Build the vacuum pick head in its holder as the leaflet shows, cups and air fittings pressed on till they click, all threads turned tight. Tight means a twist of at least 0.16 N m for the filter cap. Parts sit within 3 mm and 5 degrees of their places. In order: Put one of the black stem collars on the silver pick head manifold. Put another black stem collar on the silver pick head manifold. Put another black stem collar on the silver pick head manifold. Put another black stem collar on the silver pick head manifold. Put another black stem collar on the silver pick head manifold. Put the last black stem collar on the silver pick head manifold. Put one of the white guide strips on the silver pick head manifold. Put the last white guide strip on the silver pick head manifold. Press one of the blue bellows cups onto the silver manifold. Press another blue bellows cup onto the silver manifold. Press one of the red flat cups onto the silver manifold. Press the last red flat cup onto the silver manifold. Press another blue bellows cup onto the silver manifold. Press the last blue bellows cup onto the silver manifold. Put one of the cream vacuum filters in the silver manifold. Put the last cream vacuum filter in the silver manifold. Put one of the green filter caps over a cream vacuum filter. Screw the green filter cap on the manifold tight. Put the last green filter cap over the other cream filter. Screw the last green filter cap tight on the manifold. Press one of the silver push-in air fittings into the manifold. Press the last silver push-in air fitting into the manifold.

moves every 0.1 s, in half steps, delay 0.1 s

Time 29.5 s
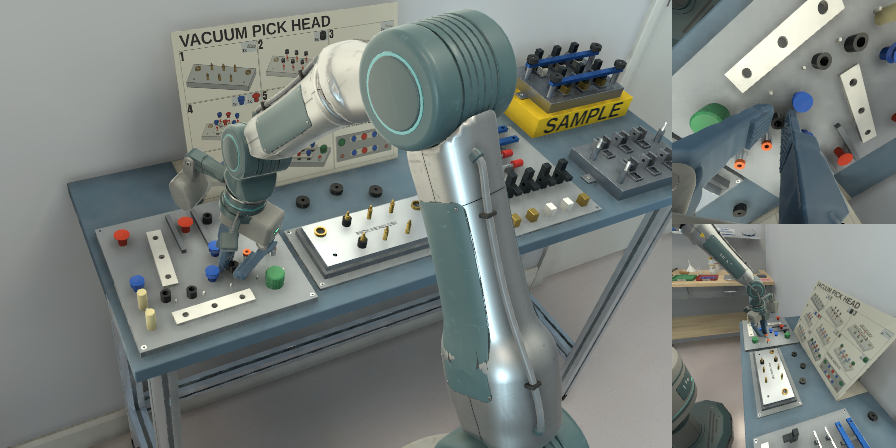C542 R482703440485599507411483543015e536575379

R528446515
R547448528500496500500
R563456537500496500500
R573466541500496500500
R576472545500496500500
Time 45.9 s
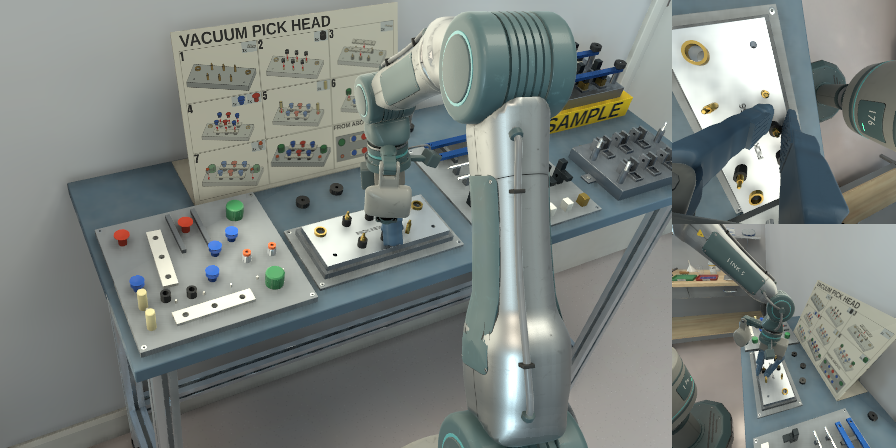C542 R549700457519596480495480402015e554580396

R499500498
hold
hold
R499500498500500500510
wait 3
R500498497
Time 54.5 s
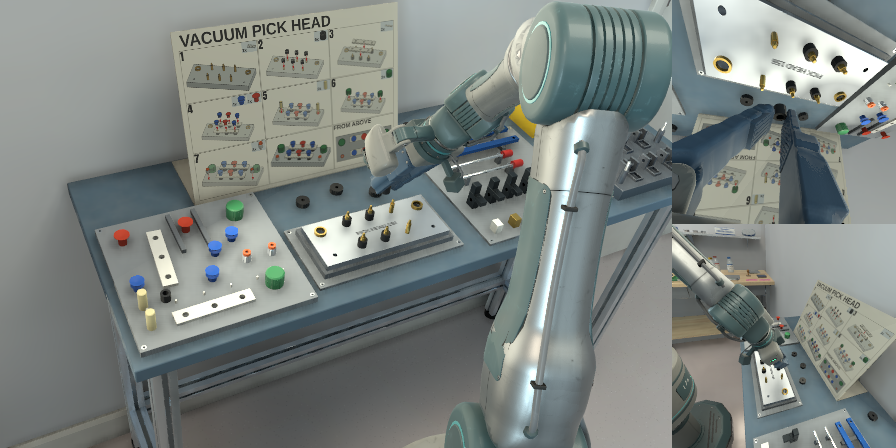C542 R544686478460586531416478451014e569571383

R513514508
R503510500502502499500
R500506497
hold
R498500497
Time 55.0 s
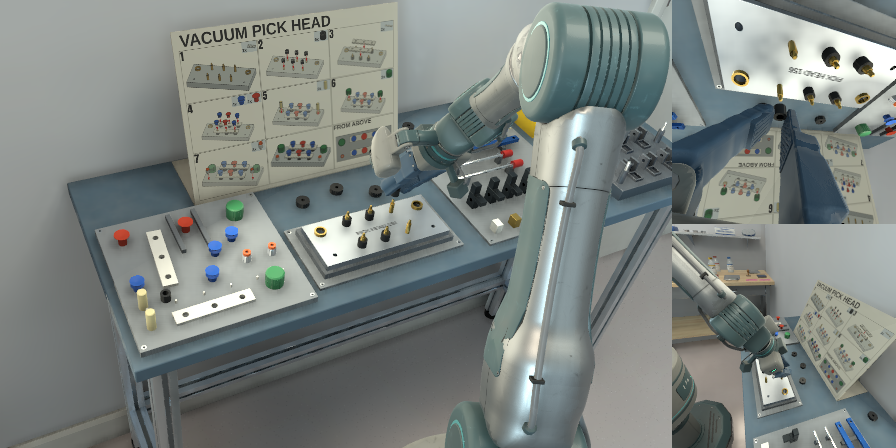C542 R547690480462586534413479456014e569572385

hold
hold
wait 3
R498496497
hold
hold
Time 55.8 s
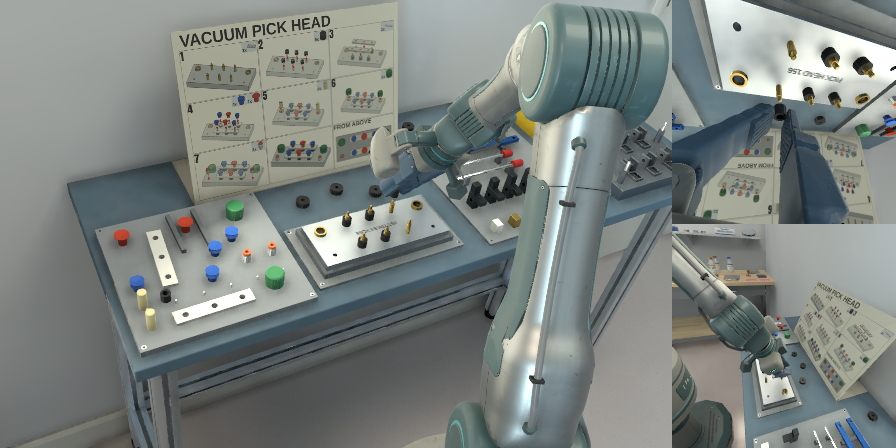C542 R546690480462586534413479456014e569572385

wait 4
R501502494
R501508494
R501512494501498502500
R500514497
R500516497
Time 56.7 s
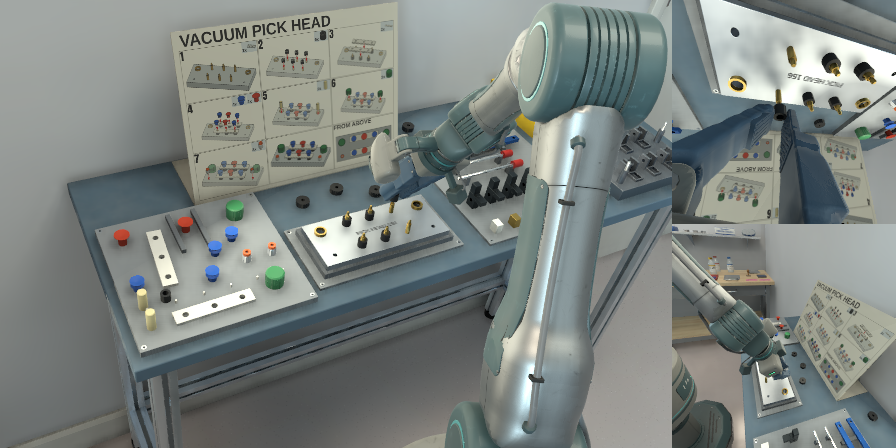C542 R547692479461586534413478455014e569573386

R499518498
R499512498
hold
hold
hold
R499506498
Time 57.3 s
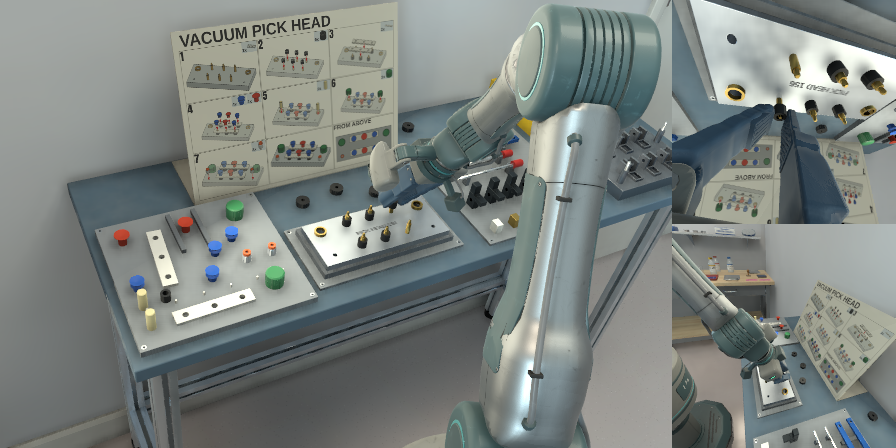C542 R547696479461586534413479455014e570574389

R499514498
R499514498
R499510496
R499506496
hold
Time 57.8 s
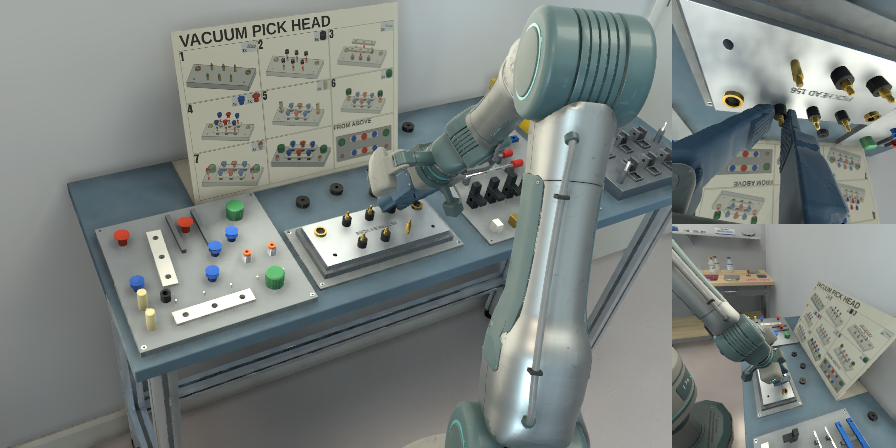C542 R547699479461586534413478455014e570576391

hold
hold
R500500497500500500510
hold
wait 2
R499498498
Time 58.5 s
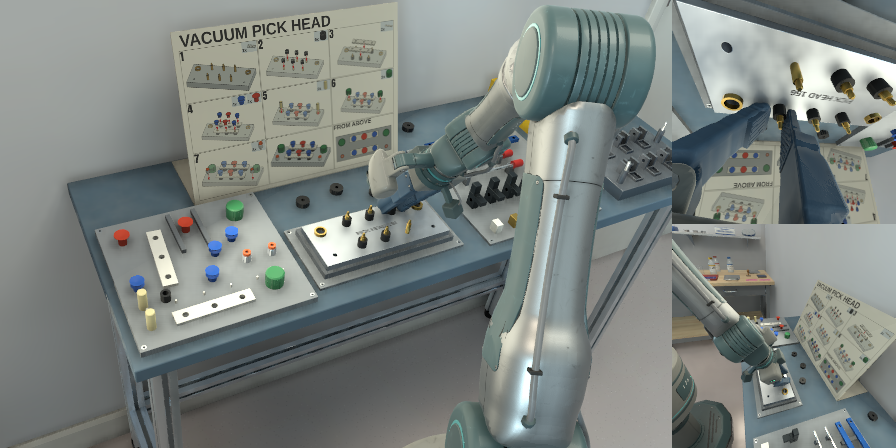C542 R547699479461586534413479455023e570576391

R499496498
R498490497
R498478497
R498468497
R495452493498498497500
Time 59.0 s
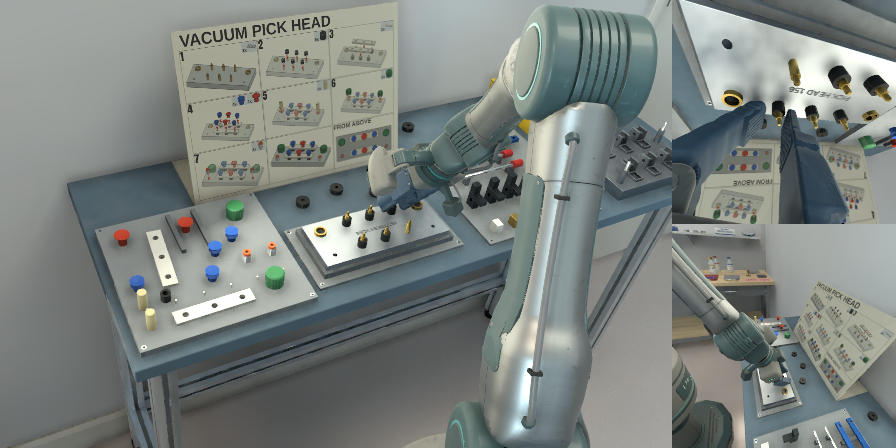C542 R546697479461586533413478455024e570575389

R485442486491496494500
R457446467486494490500
R433460450483494490500
R418474440482494488500
R416484437480492489500
